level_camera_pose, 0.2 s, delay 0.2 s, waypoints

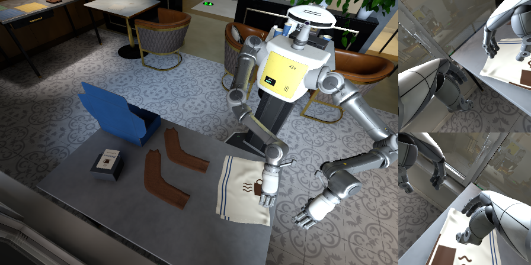R 370 845 350, 10 99 -3, -28 0 -96, 53, tips 13 16 134, 25 85 135, 7 86 135, -11 86 132. L 498 843 275, -8 99 7, 70 0 71, 53, tips 13 -16 134, 24 -85 135, 7 -86 135, -11 -86 131. Base. Camera 947, 5 76 65, 100 -6 0
R593711338510599497472500404053t500500500i500500500m500500500r500500500 L624711319492599507570500571053t500500500i500500500m500500500r500500500 B500500500

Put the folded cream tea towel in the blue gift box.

R593711337510599497472500404053m500501500 L625711319493599507571500571053 B530378557
